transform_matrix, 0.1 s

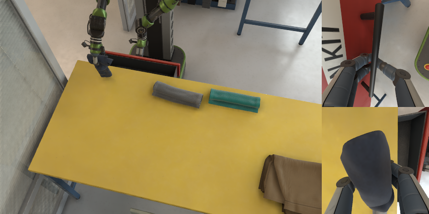R 520 -149 936, 8 -1 -100, -100 5 -8, 2, tips 0 -9 144, 12 10 146, -12 11 146. L 275 -9 677, 68 0 -73, -73 0 -68, 0, tips 0 2 144, 12 -3 145, -12 -2 146. Base. Camera 1441 471 2328, -45 -14 -88, -23 97 -3
right matrix: -0.050 -0.995 0.082 0.520 -0.999 0.049 -0.009 -0.149 0.005 -0.083 -0.997 0.936; gripper: 0.002; thumb: 0.000 -0.009 0.144; index: 0.012 0.010 0.146; middle: -0.012 0.011 0.146
left matrix: 0.001 -0.731 0.682 0.275 -1.000 0.003 0.004 -0.009 -0.004 -0.682 -0.731 0.677; gripper: 0.000; thumb: 0.000 0.002 0.144; index: 0.012 -0.003 0.145; middle: -0.012 -0.002 0.146
base: 0.000 0.000 0.000

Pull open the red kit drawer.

right matrix: -0.050 -0.995 0.083 0.519 -0.999 0.049 -0.008 -0.149 0.004 -0.084 -0.996 0.936; gripper: 0.000; thumb: 0.000 -0.007 0.144; index: 0.012 0.009 0.145; middle: -0.012 0.009 0.146
left matrix: 0.001 -0.738 0.674 0.262 -1.000 0.002 0.003 -0.009 -0.003 -0.674 -0.738 0.680; thumb: 0.000 -0.019 0.130; index: 0.012 0.012 0.137; middle: -0.012 0.016 0.136
